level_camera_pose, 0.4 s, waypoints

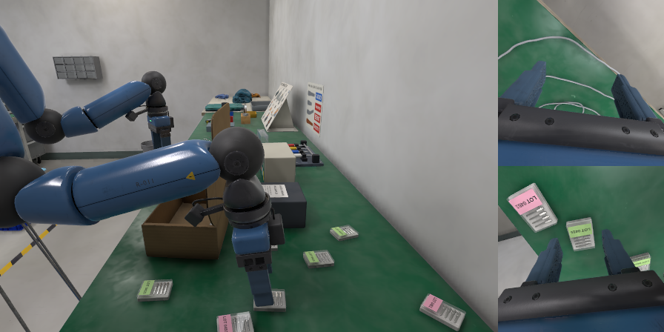R 20 335 369, 17 99 2, 4 -2 100, 57. L -301 274 922, 0 100 0, -55 0 83, 94. Base. Camera 381, 0 34 94, 100 1 0
R505584342517599502504498600057 L425569481500600500445500583094 B500500500

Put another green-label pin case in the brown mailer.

R507591343518598499505500600057 L425568481
